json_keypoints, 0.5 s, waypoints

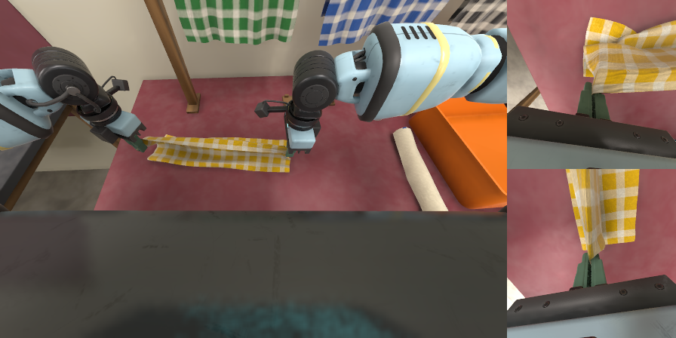R 436 -99 885, -1 0 -100, 100 1 -1, 3. L 451 319 885, 0 0 -100, -34 -94 0, 2. Base. Head 0 63. Camera 181 0 1279, 45 0 -89, 0 -100 0
{"right": {"points": [437.2, -99.8, 1005.2, 425.0, -99.6, 885.3, 447.8, -99.3, 885.1]}, "left": {"points": [451.5, 319.2, 1004.7, 447.7, 308.4, 884.7, 455.1, 329.1, 884.6]}, "base": [0.0, 0.0, 0.000], "head": [0.001, 1.101]}

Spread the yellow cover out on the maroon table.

{"right": {"points": [476.4, -100.0, 990.5, 464.4, -100.3, 870.5, 487.3, -99.7, 870.4]}, "left": {"points": [495.0, 320.6, 989.5, 491.4, 309.6, 869.5, 499.0, 331.3, 869.5]}, "base": [0.0, 0.5, 0.000]}
